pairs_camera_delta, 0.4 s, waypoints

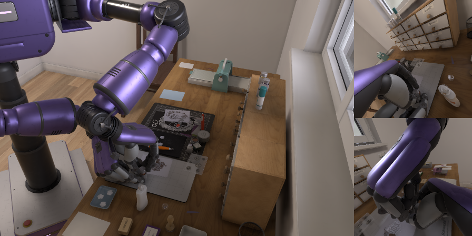R -150 234 1168, 71 57 42, -6 64 -77, 12, tips 28 53 218, 28 106 219, 12 77 111, -17 73 99, -38 73 89. L -141 198 1140, -3 79 61, -78 36 -51, 18, tips 26 -59 218, 41 -102 220, 11 -104 219, -17 -71 110, -37 -70 100. Camera 1684, 4 -79 -61

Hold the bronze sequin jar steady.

R: position x=+1 y=+0 z=-1 rotation rx=-0.2 ry=+0.0 rz=+0.0 grip=-12 thumb thumb_x=+0 thumb_y=+19 thumb_z=-5 index index_x=+3 index_y=-18 index_z=-6 middle middle_x=+0 middle_y=+1 middle_z=-1 ring ring_x=-1 ring_y=+3 ring_z=-2 little little_x=+0 little_y=+1 little_z=+0 | L: position x=+1 y=+3 z=+2 rotation rx=+0.0 ry=-0.1 rz=+0.0 grip=-15 thumb thumb_x=+1 thumb_y=-5 thumb_z=-1 index index_x=-1 index_y=+2 index_z=-1 middle middle_x=+0 middle_y=+1 middle_z=+0 ring ring_x=+0 ring_y=+0 ring_z=+0 little little_x=+1 little_y=+0 little_z=+0
